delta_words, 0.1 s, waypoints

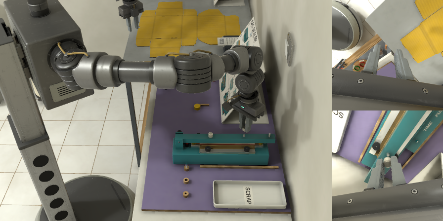R 224 1004 1062, 0 100 -1, -66 0 75, 15. L -216 988 1783, 0 100 0, 82 0 57, 28. Base. Camera 1973, -4 65 76, 100 6 0

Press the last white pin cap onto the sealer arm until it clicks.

R down 4 tipaway 0 close 15 L down 1 ccw 1 B500500500
